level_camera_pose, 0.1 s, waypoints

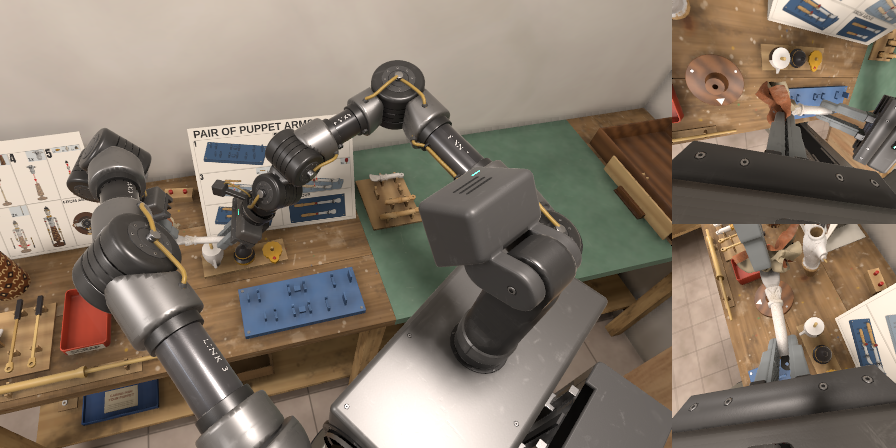R -205 826 573, -60 80 -2, -9 -4 100, 14. L -307 787 559, 37 93 9, 93 -37 7, 2. Base. Camera 1047, 4 80 60, 100 -5 0
R449707393440580498491496600014 L423697390537593509593463507002 B500500500

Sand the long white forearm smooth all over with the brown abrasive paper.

R449706393440580498491496600000 L423697390537593509593463507000
